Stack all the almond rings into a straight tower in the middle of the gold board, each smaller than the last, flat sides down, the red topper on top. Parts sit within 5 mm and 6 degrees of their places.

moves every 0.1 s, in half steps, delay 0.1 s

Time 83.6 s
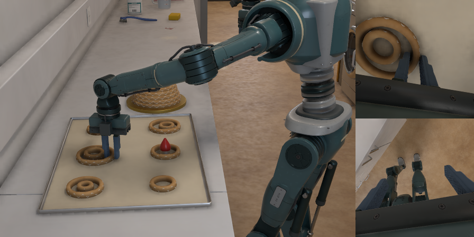C522 R565621740499600500557500582110e619577792 L447673601500600500598500478020e509593567

hold
L500500500500500500489
hold
hold
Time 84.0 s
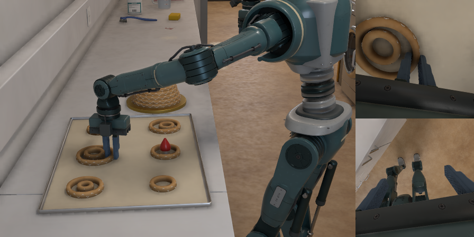C522 R565621740499600500557500582110e619577792 L447673601500600500598500478012e509593568

hold
L500496500
L500482500
L500464504
L506448518
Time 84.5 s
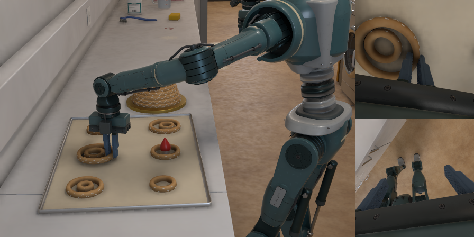C522 R565621740499600500557500582110e619577792 L447670601500600500598500478011e510592567

L513438538500502502500
L522438563500504502500
L528444583500504500500
L532452593500506498500
